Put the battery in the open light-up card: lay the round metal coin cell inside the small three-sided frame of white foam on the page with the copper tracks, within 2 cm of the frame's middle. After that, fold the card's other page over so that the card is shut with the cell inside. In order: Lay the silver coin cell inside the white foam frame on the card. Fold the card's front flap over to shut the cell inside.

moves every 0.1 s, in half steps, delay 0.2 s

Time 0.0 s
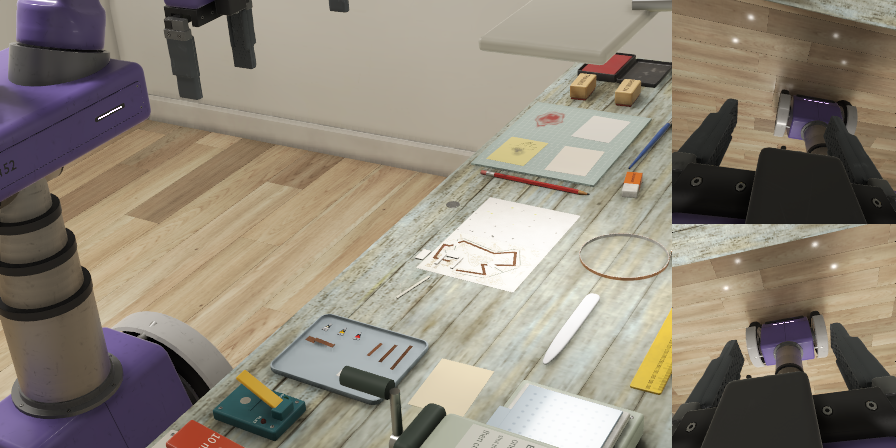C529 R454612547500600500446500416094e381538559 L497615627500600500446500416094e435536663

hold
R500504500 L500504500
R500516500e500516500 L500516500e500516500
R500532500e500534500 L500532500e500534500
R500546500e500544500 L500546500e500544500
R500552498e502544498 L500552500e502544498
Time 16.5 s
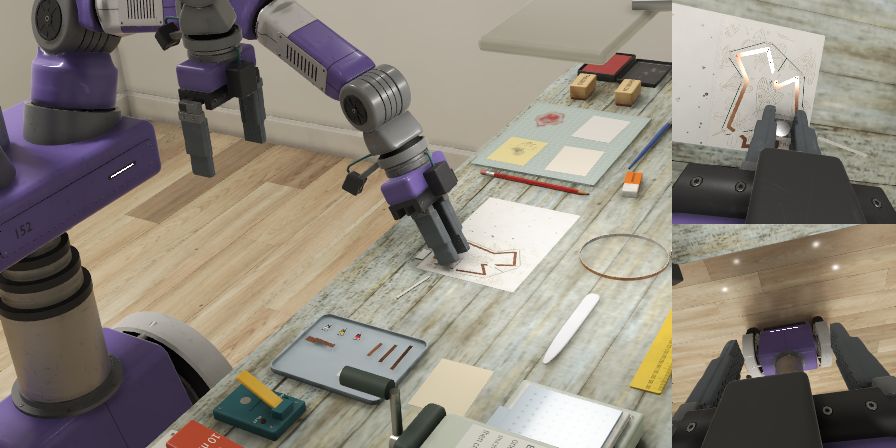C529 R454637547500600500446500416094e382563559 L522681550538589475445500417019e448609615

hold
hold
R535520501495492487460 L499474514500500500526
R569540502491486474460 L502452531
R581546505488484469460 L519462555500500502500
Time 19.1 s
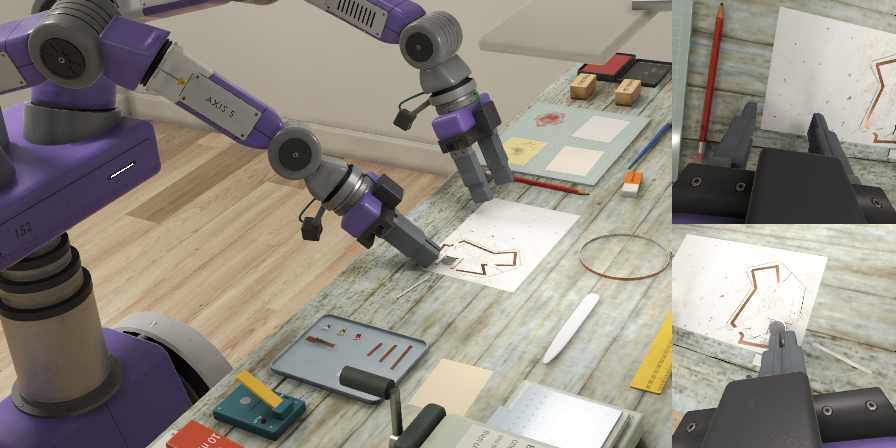C529 R515681551572569491487500401003e410600564 L540677588533591475445497417056e458604638

L498514498
L498508498
L498504498
L497502495
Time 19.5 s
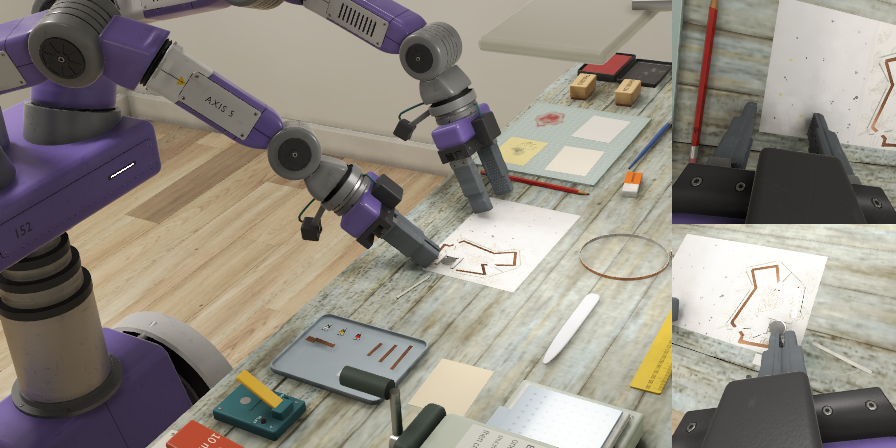C529 R515681551572569491487500401003e410600564 L540682587533591475445497417056e459606638

L495502493
L495502493
L497502493
L499500496
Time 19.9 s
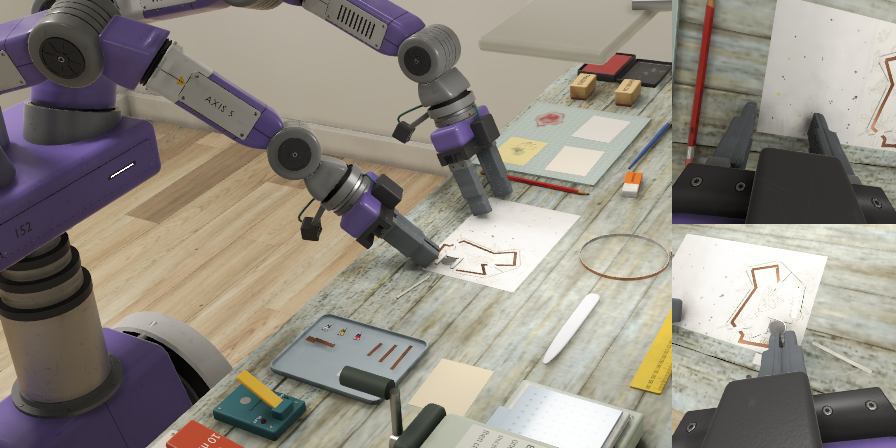C529 R515681551572569491487500401003e410600564 L539682587533591476445498417057e458605637

L498496498
L498494498
L498492498
L500488500
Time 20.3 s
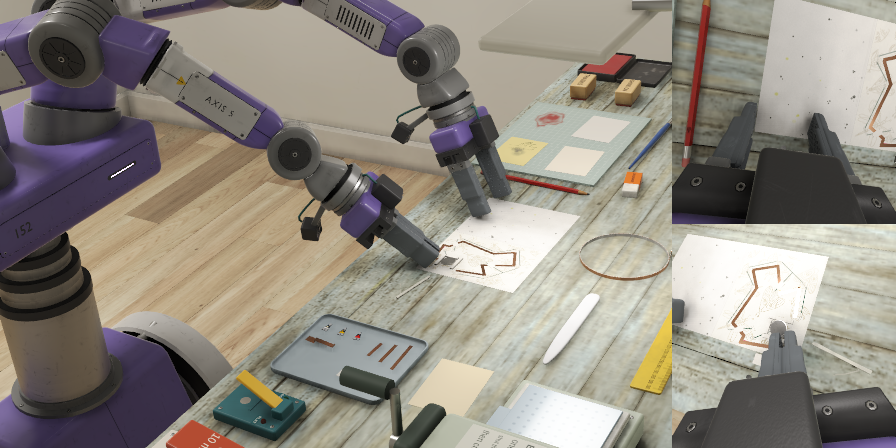C529 R515681551572569491487500401003e410600564 L539682586533591476445498417057e458605637

L500484498
L500482498498500502500
L498478498495500503500
L498474498487500505500
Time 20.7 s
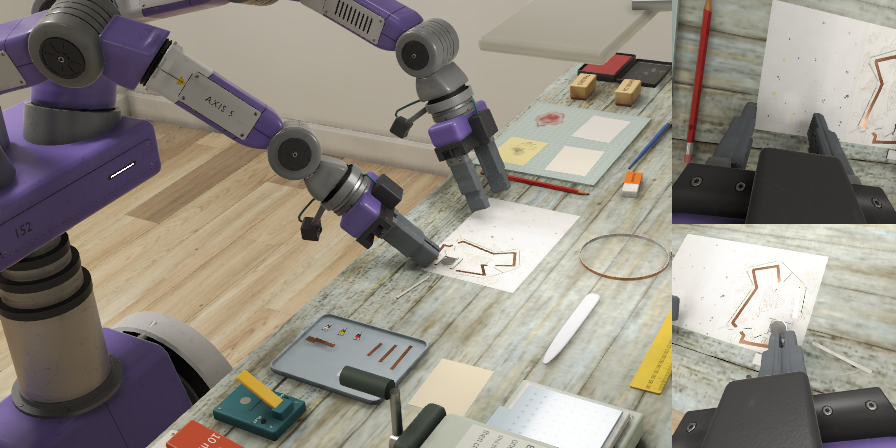C529 R515681551572569491487500401003e410600564 L538679586533591475445497417056e458604637

L499472496480500508500
L498472498476498509500
L497472495471498510500
L495472495469498512500
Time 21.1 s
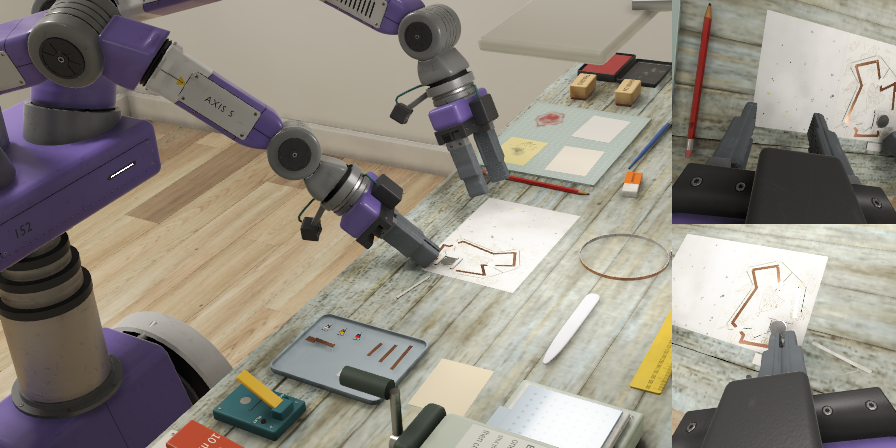C529 R515681550572569491487500401003e410600564 L538673585529590467445487418056e459602641

L495472495471498512500
L495472493473498511500
L496476491476498507500
L494480491483498505500
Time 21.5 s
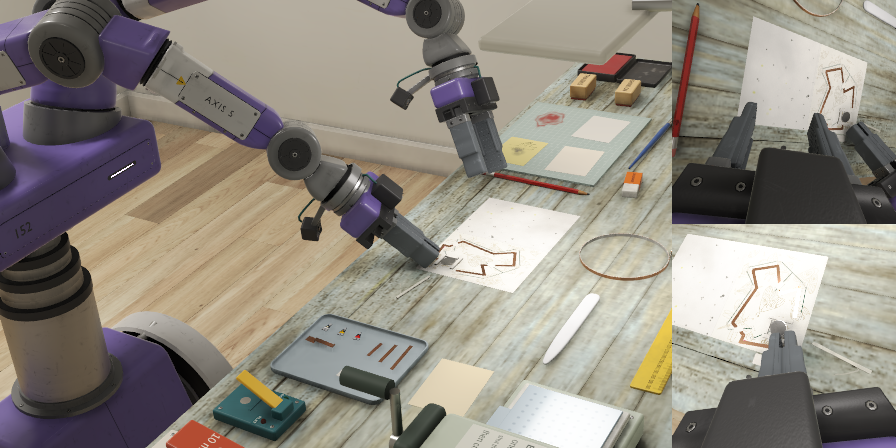C529 R515681551572569491487500401003e410600564 L537667584523582448448465422056e460601650

L492480488487498501500
L491482486492498498500
L492488490496496497500
L495494493498498498500
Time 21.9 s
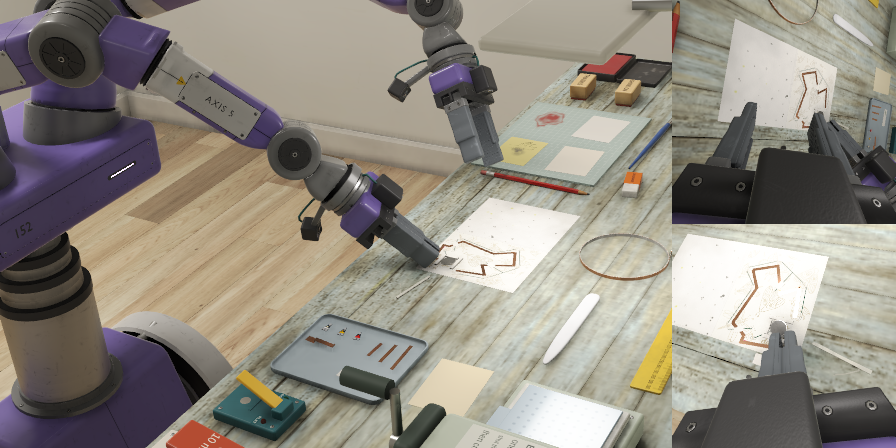C529 R515681551572569491487500401003e410600564 L536662582521575437451452427056e461600655

hold
L500502500
hold
hold
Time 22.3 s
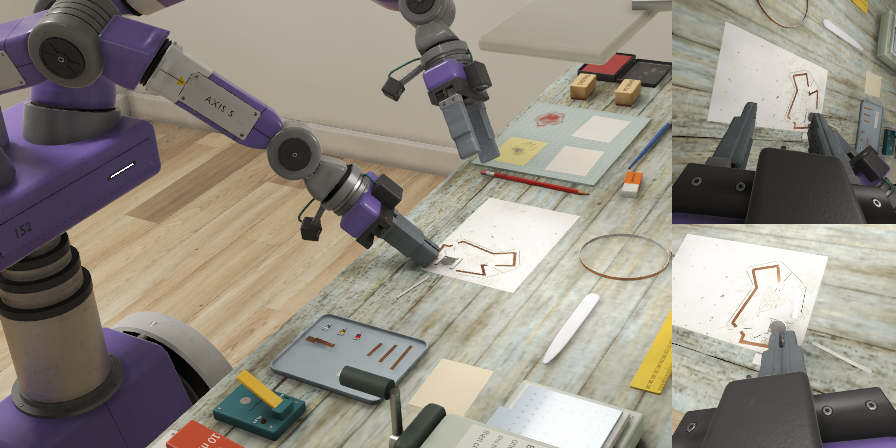C529 R515681551572569491487500401003e410600564 L535660580523573436451452427056e460597656

hold
R498502500 L507514506511500496500
R496498499 L512528511524502491500
R493498496 L514530513529502490500
R491498494 L515528515529502490500
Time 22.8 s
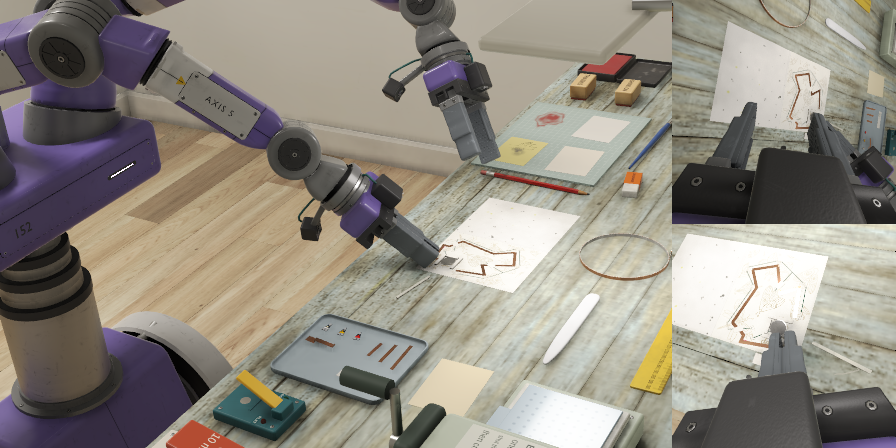C529 R515681551571569491487500401003e410600564 L535661581524575439451455426056e460597655

R493502496 L515528515531502488500
R496506499 L513532515531502488500
L514534513529502490500
L514538513526500491500
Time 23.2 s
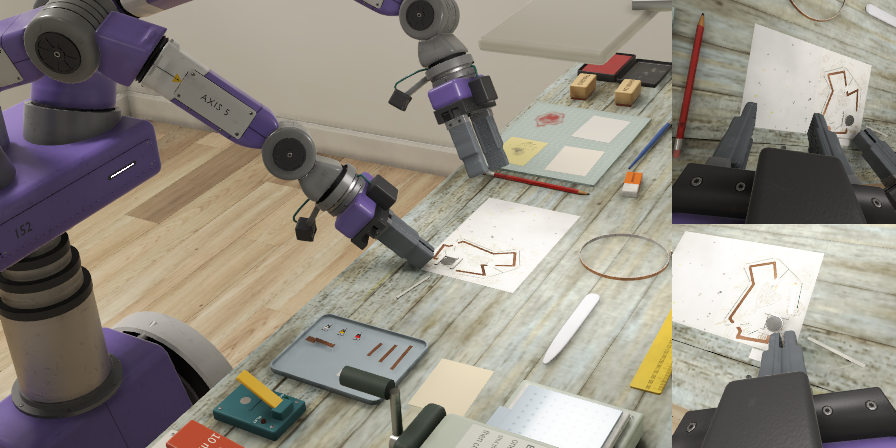C529 R513681550571570491487500401003e409598563 L538668584529585456447477419056e459598646

L509542508518500493500
R500504500 L502544502509500496500
L500534500
L499522496
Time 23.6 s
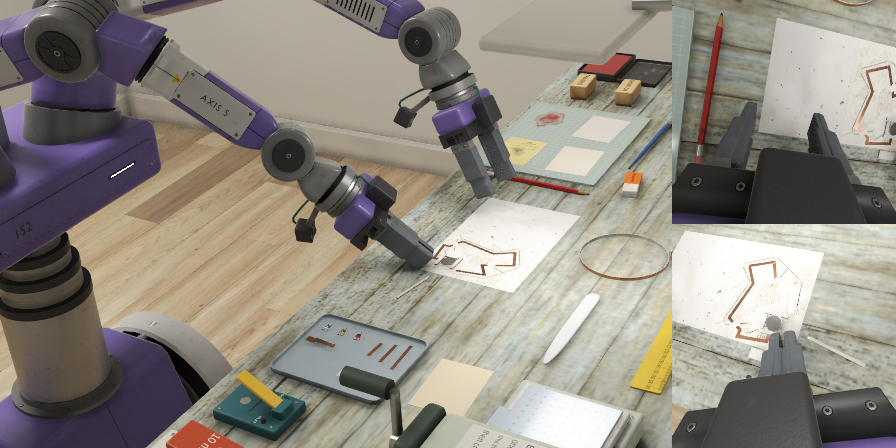C529 R513681550571569491487500401003e409598564 L541676587535590472445495417056e458602639

L498512498
L498506498
L497502495
L495502493
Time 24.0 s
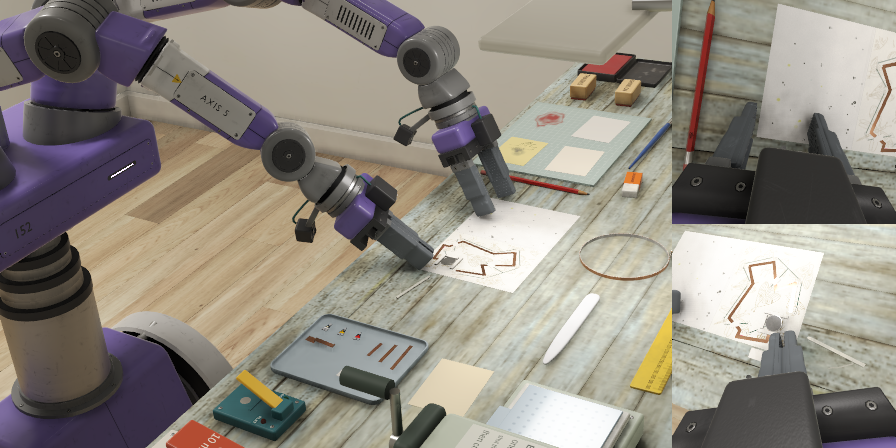C529 R513681550571569491487500401003e409598564 L540682586535590474445497417056e458605637

L495502493
L495502497
L494502501500496502500
L491504504500492502500
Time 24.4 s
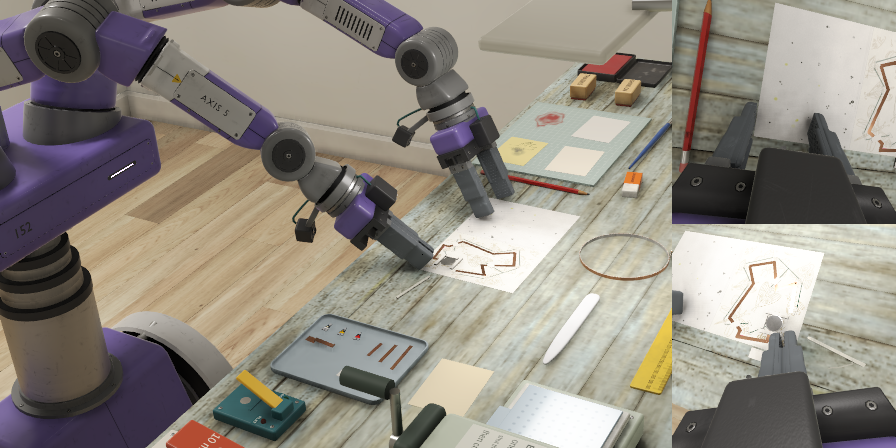C529 R513681550571569491487500401003e409598564 L540682585536590474445498417057e458605637

L484504507502488502500
L479504512503486505500
L479504514503484507500
L476504515502482509500
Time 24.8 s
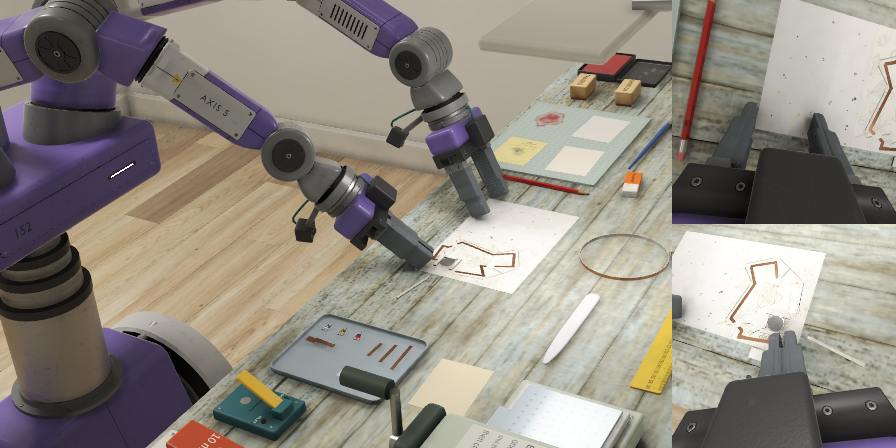C529 R513681550571569491487500401003e409598564 L538682587536590477450498414057e457601636

L472504517502482509500
L470504516504480509500
L470504514504480511500e493484496
L471504512504480511500e494488499
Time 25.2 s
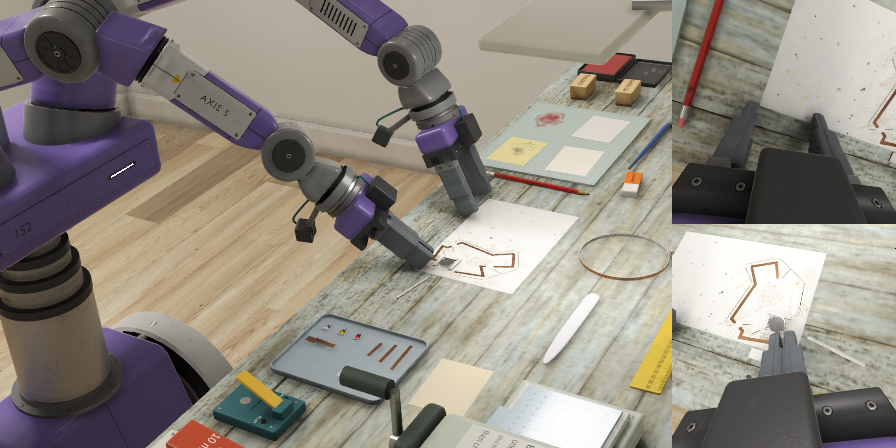C529 R513681550571569491487500401003e409598564 L533682589535592483461497408056e455596635

L471504512502480511500e491486494
L469504510502480511500e491488492
L472504506502482509500e491490492
L476504507500484508500e493490494
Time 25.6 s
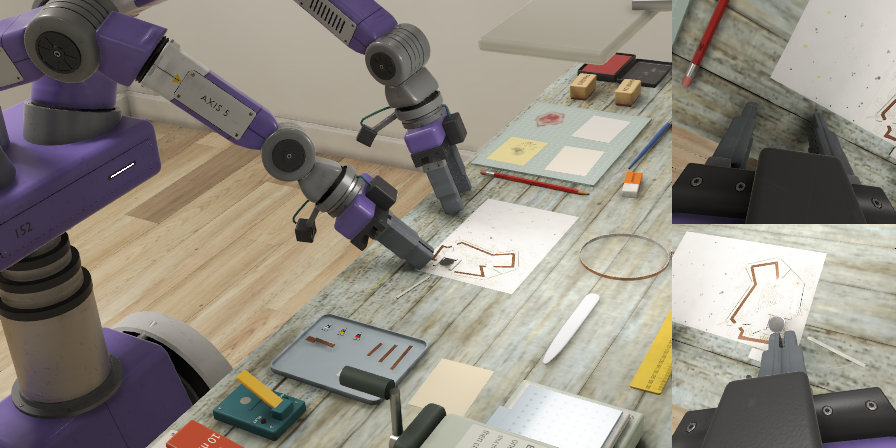C529 R513681550571569491487500401003e409598564 L527682592531595490476497403056e453592634

L481504504501488506500
L487504503501492504500
L492504500
hold
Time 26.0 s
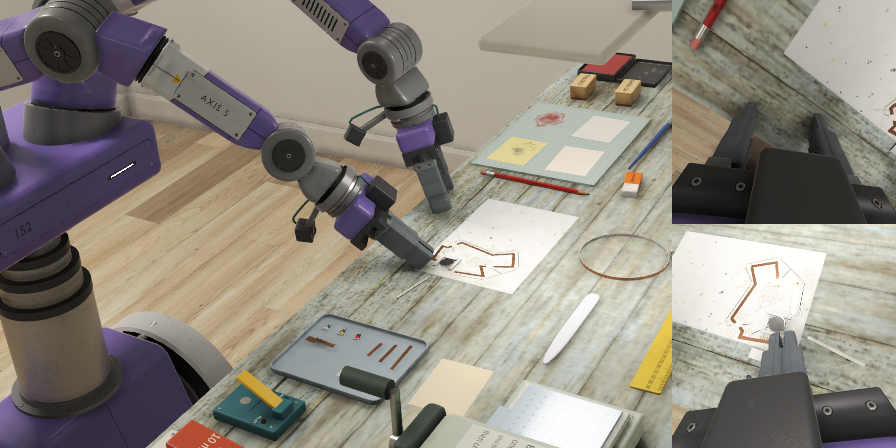C529 R513681550571569491487500401003e409598564 L522682594527596494487498401056e451590633

hold
hold
R507488497500502500540 L511484494496508497494
R513472495500504500540 L527466489495516495500
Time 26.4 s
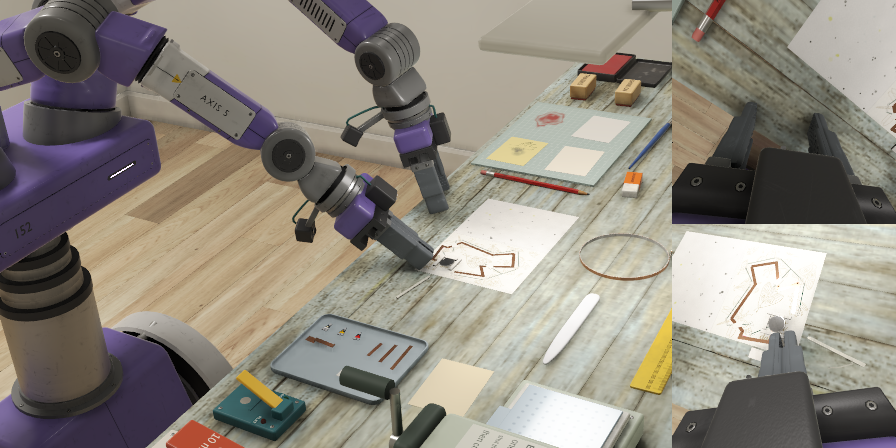C529 R513681550571569491487500401003e409598564 L521682594526596495489498401056e450589632

R529472488501514496540 L541468488496522491500
R543486480500522492540 L544486487496526489500
R549498480500524490540 L548496484495528487500
R545502479500524490530 L549496482493530486500
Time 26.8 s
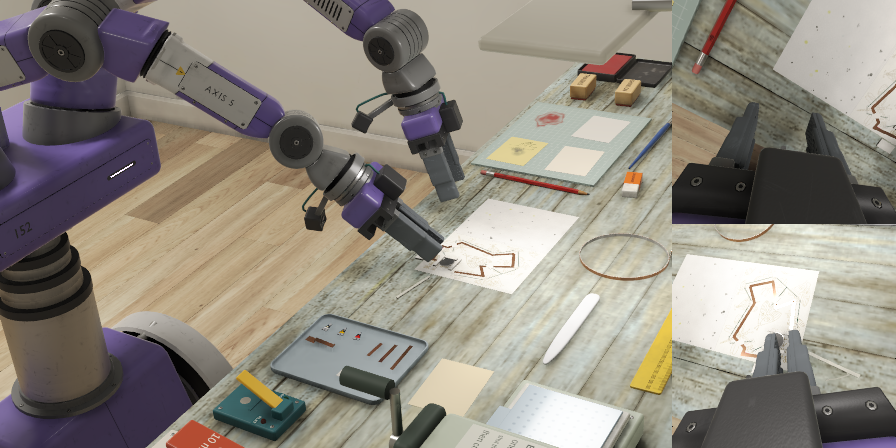C529 R517676548572568485479501402019e410599565 L527677592529595489475496403050e452590635

R533512487500518492500 L546498483495530487500
R520522494501512494500 L544504487494528489500
R509518496 L537516489496522491500
L528524492498516491500
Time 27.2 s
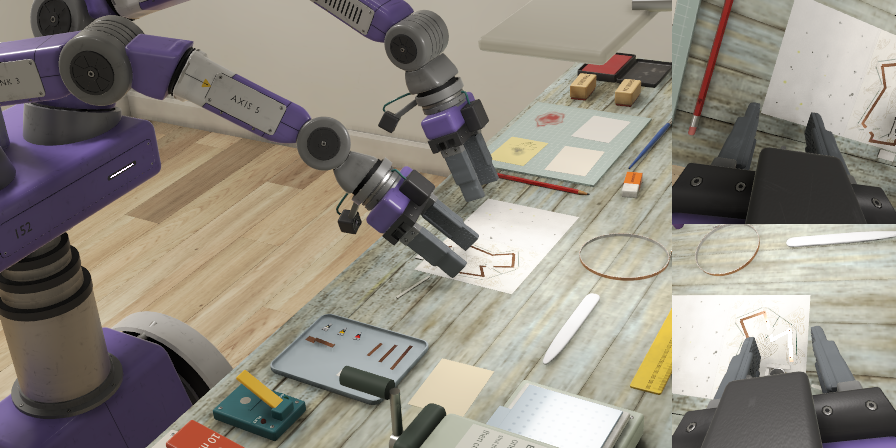C529 R526678544573564475465503406056e415611573 L537677588534591478454496411050e456597637

R500504498498500500500 L514520493
R500508500 L505512497498502498500
R502508502 L500508498
R504504503 L498504498
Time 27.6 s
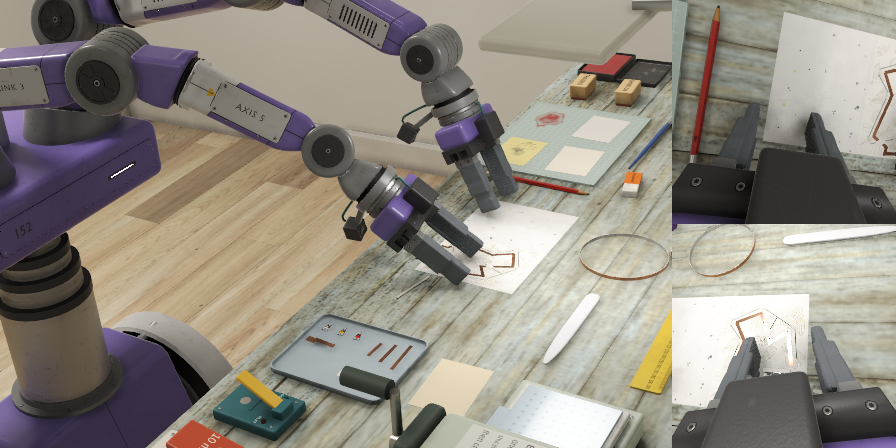C529 R527680544573563474463503407056e416615574 L542681586536589473445497417050e459606638

R505504507 L497502495
R506504509 L495502495
R506504509 L493502494
R503504505502498500500 L493502496500498500500
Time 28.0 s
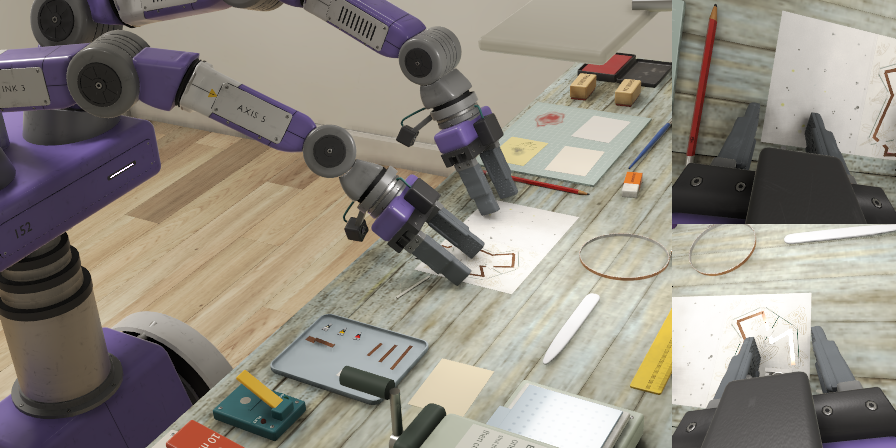C529 R527680544573563473463503407057e416616574 L542682586536589473445497416051e459606638

R502504502502496500500 L490502500500494502500
R500504500500496500500 L489502504500492502500
R500504502500494500500 L486502507500490502500
R500504502502494500500 L482502508501490504500
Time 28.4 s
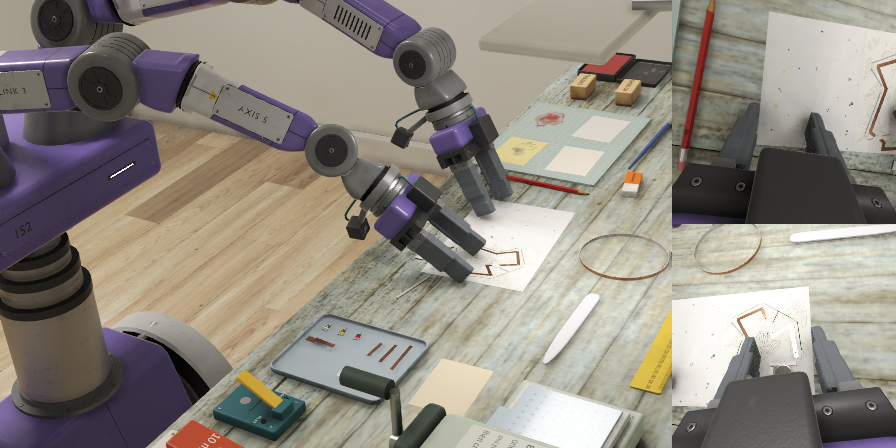C529 R528680545573563474465503406056e416617574 L540682586537589474448497415050e458604638

R500504502502494500500 L480502506503488505500
R500504502502494500500 L482502507503488505500
R498504502502494500500 L483502505503490507500
R498504502500496500500 L485502505501490504500
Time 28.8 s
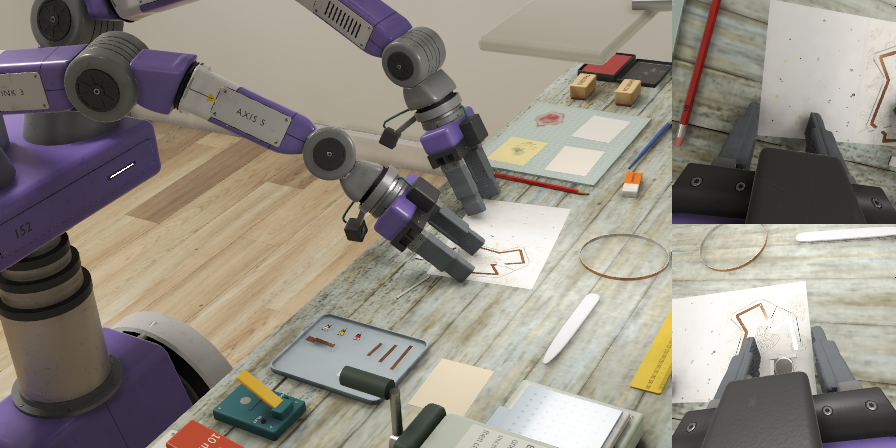C529 R528680546575563478469503405056e416616573 L536682587537590478455497411050e456599637

R500504500500498500500
R500504500
L500502500500500502500
hold
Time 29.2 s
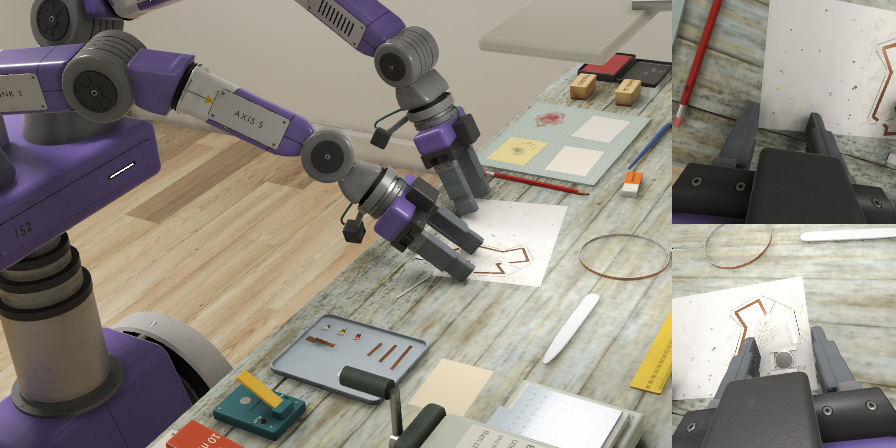C529 R528680546575562480471503404056e415616571 L533682588536591481460497408050e455596636

hold
hold
R500500500502498502500 L504502501500494500500
R502496500502496500500 L508502502500488498500
R509496504500496498500 L510502500500488498500
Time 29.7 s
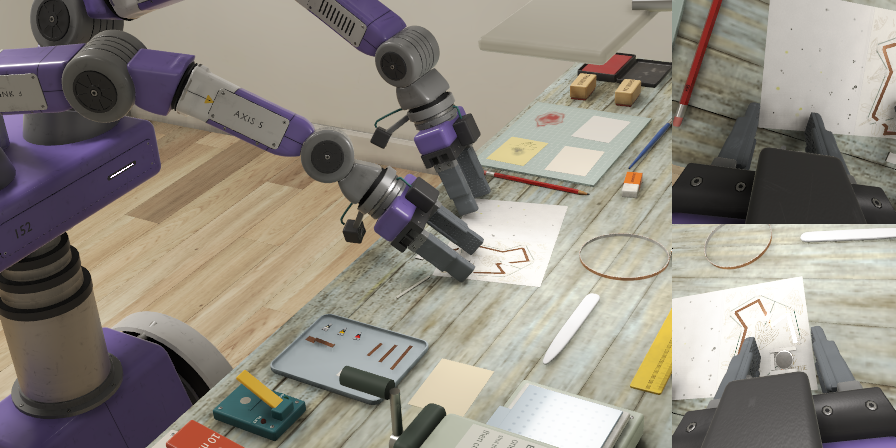C529 R528680546575562480472503404056e415616571 L533682588535591481460496408050e455596636

R516498512499496496500 L511502498
R512504509 L509502498500498502500
R504504501 L503502496499498504500
R498504498500498500500 L499502496
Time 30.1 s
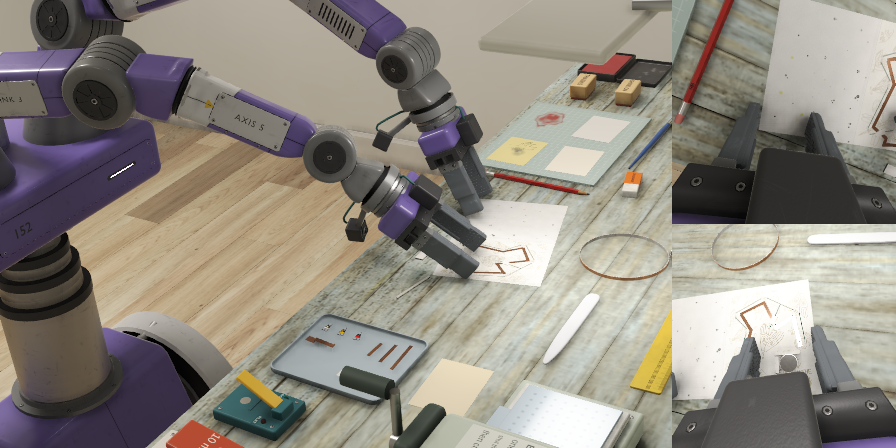C529 R530680548576562482474503403056e415618570 L535682589537591484467497406050e455597634

R498504498 L493502494502498502500
R497504495500496500500 L487502493501494504500
R495504495500494500500 L484502490501492506500
R493504492502492502500 L480504490500490508500
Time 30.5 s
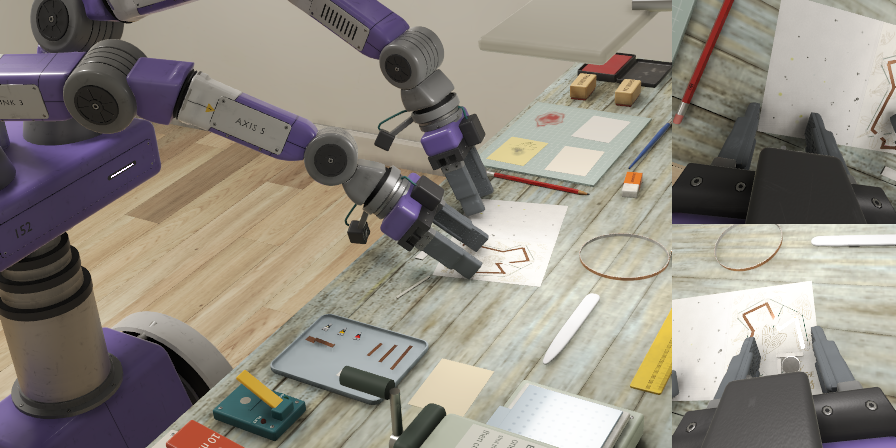C529 R530680548577561483476503403056e415619570 L534682588536592485469497405051e455598633

R494504491502490502500 L477504491502488509500
L485502493501492506500
L495502497
R500504502
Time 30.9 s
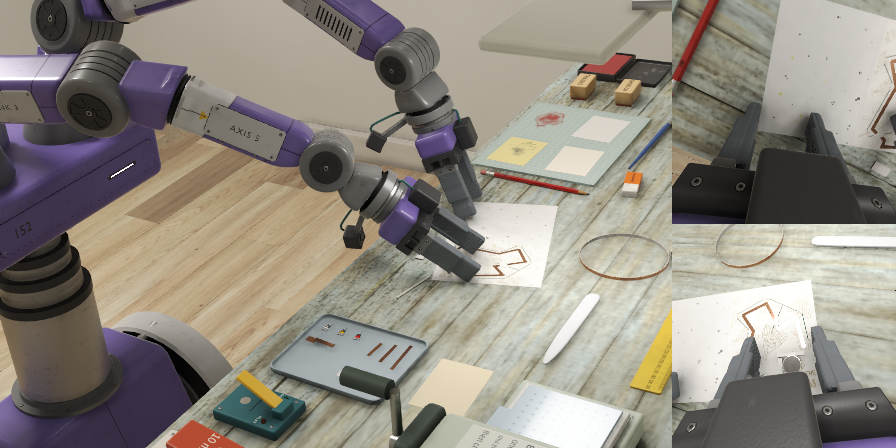C529 R529680546578562487481503402056e414618565 L530682586532594489476497403051e453598630

hold
hold
R498504500500498500500 L498502498
R498504498500496500500 L495504495502498502500
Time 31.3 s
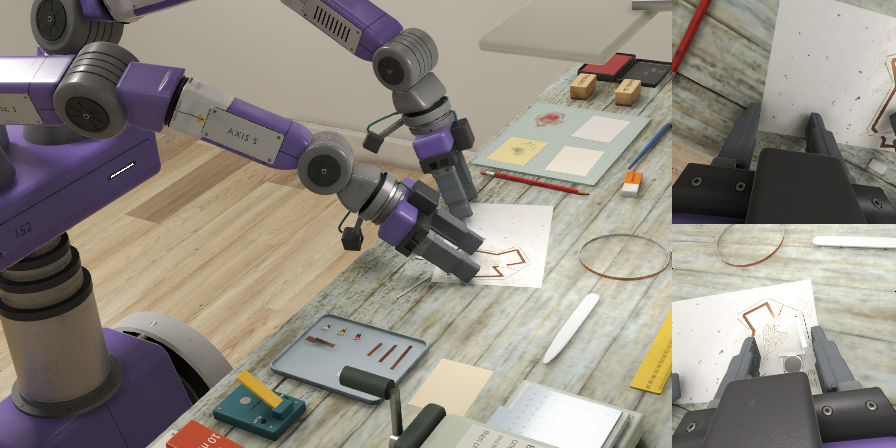C529 R529680546578562488482503402056e414618564 L529682586531595489477496403051e453598630

R497504493502496500500 L491504492501494504500
R495504493502496500500 L488504491501492506500
R493504492502492500500 L482504488500490508500
R492504488500492502500 L479504485500486508500
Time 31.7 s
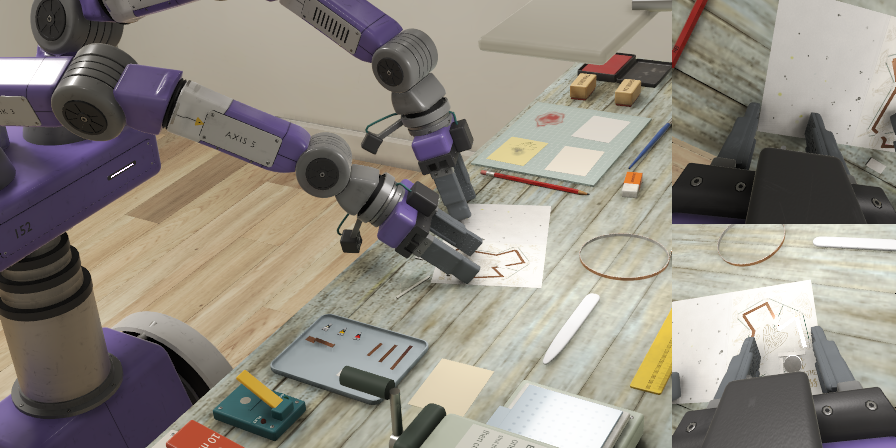C529 R528680545578561489484503401056e413618563 L528682585530595491480497402051e453598629

R493506486500492502500 L477504483500486508500
R494504489502490500500 L477504483500486510500
R493504486502490500500 L477504481500484510500
R493504484502490500500 L477504481500484510500
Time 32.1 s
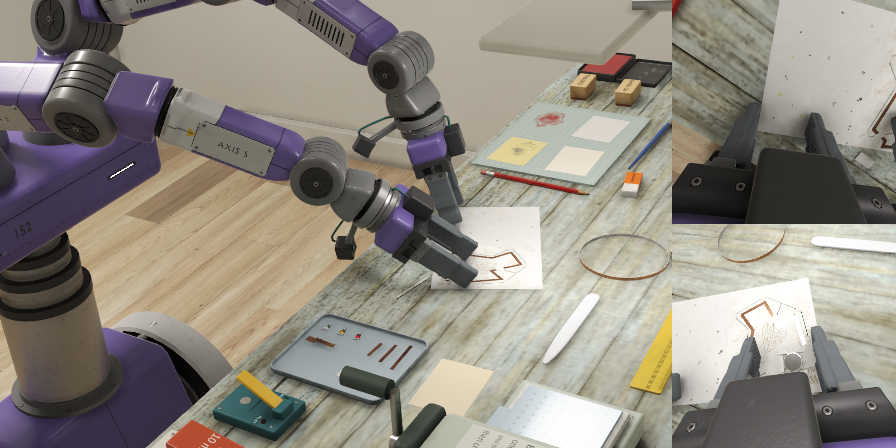C529 R527680543579561493490502401056e411618558 L524682583525597494489497401051e451599626

R495504487502490500500 L479504481498486510500
R497504487500492500500 L479504483498488510500
R496504489500492502500 L481504484498488508500
R498504491502494502500 L484504487499490506500
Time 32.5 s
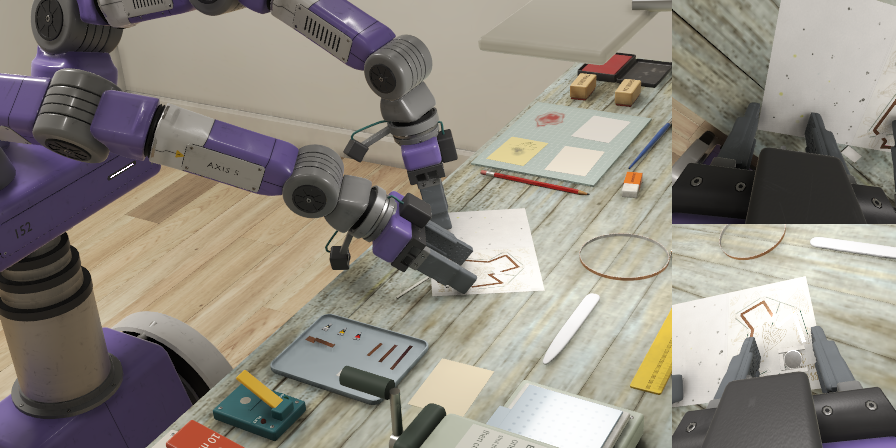C529 R526680540579561500497503400056e409622552 L519683579518598497501497400051e450602622

R499504494
L499502496
hold
L500502498498500500500
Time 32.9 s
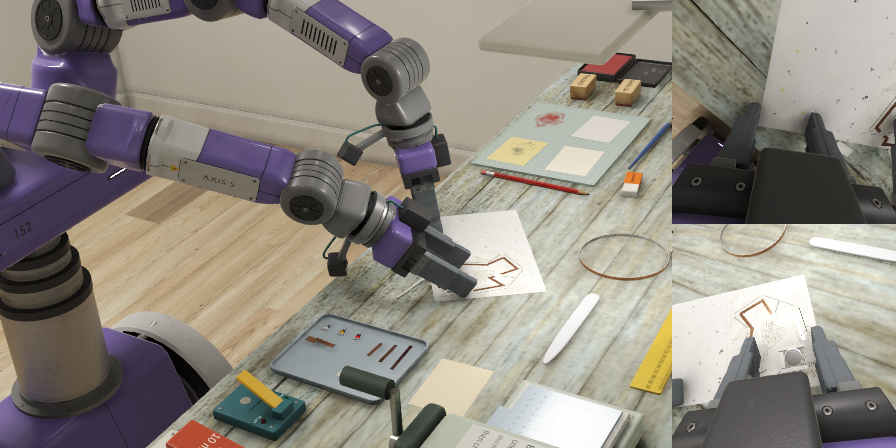C529 R525680538579562503501503400056e408625551 L516683577514599498507497400051e450603621

hold
hold
R498500498 L502502500500502500500
R497498495 L502502502500504500500
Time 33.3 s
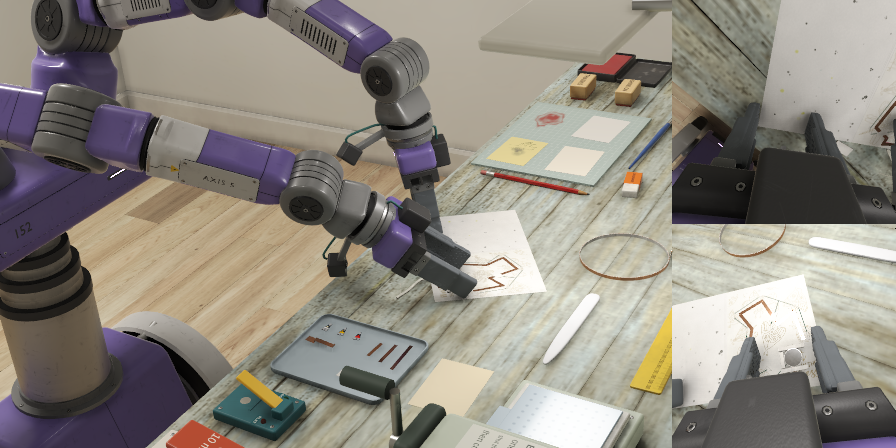C529 R525680538579562503501503400056e408625551 L515683577514599498507497400051e450602621

R495498485 L504502501498504500500
R496498479 L506502501498504500500
R499502485
R500506498 L506504501500502500500
